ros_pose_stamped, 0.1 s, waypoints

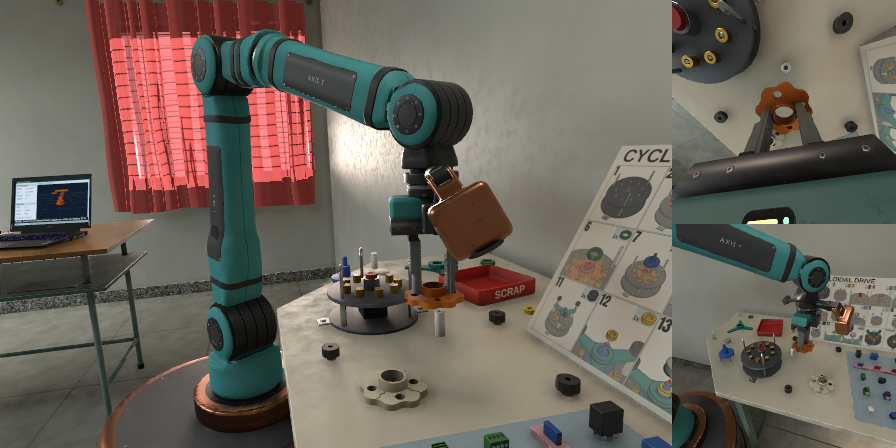R 508 -349 97, 0 0 -100, 99 10 0, 33. Camera 491 -923 282, -19 97 -17, 98 18 -6
pose: {position: {x: 0.5078, y: -0.3495, z: 0.0970}, orientation: {x: 0.670, y: 0.742, z: -0.001, w: 0.001}}
gripper: {position: 0.0326}

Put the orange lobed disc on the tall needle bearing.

pose: {position: {x: 0.4285, y: -0.2727, z: 0.1167}, orientation: {x: 0.648, y: 0.762, z: -0.001, w: 0.000}}
gripper: {position: 0.0003}
